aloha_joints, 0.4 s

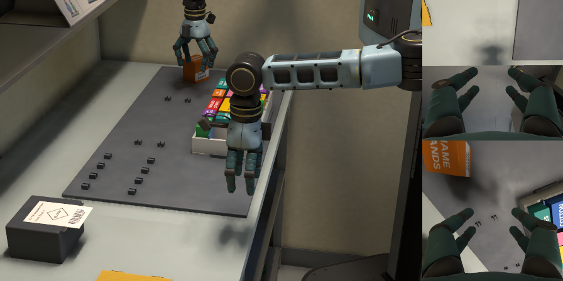R joints 72 80 -82 94 -93 80 67, 441 -454 115, 0 1 -100, -60 80 1, 62, tips 19 -39 131, 19 39 131, -19 39 131, -19 -39 131. L joints 89 43 -98 76 -89 82 -87, 559 259 135, 0 0 -100, -51 -86 0, 49, tips 19 32 131, 19 -32 131, -19 -32 131, -19 32 131. Torso joints 682. Base. Camera 992 1365 810, -28 -85 -45, -95 31 0
[1.547, 0.745, -1.703, 1.329, -1.555, 1.423, -1.525, 0.44, 0.019, 0.032, 0.131, 0.019, -0.032, 0.131, -0.019, -0.032, 0.131, -0.019, 0.032, 0.131, 1.257, 1.400, -1.437, 1.646, -1.629, 1.398, 1.175, 0.56, 0.019, -0.039, 0.131, 0.019, 0.039, 0.131, -0.019, 0.039, 0.131, -0.019, -0.039, 0.131, 0.682, 0.000, 0.000, 0.000]

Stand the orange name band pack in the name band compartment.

[1.546, 0.744, -1.703, 1.327, -1.555, 1.423, -1.526, 0.43, 0.019, 0.032, 0.131, 0.019, -0.033, 0.131, -0.019, -0.032, 0.131, -0.019, 0.032, 0.131, 1.212, 1.503, -1.414, 1.398, -1.562, 1.360, 0.961, 0.56, 0.019, -0.039, 0.131, 0.019, 0.040, 0.131, -0.019, 0.039, 0.131, -0.019, -0.039, 0.131, 0.682, 0.000, 0.000, 0.000]
